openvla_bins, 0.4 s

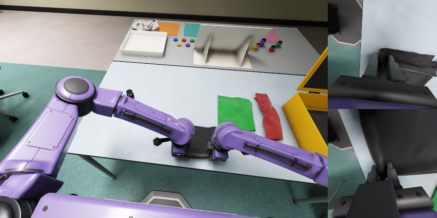R 220 211 659, 0 58 81, 11 -81 58, 26. L 61 197 670, 0 58 81, 11 -81 58, 26. Base. Head 6 54. Camera 684, 0 -58 -81

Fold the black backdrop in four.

127 134 123 128 128 128 70 127 135 124 128 128 128 70 128 128 128 128 128
